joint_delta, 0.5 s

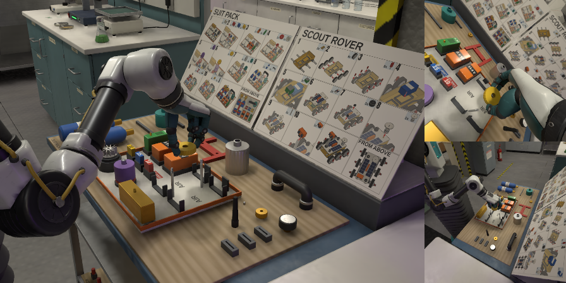R joints 6 21 115 11 -85 18, 456 -337 115, 0 -2 -100, 98 -19 0, 41, tips 14 18 124, 24 74 125, 6 74 125, -10 43 56, -22 42 51. Torso joints 445. Base. Camera -321 -795 535, 81 41 -42, 45 -89 0

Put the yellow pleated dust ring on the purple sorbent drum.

R498426566659438174485t501511498i499494500m500495499r500500500l501499500 B500500500
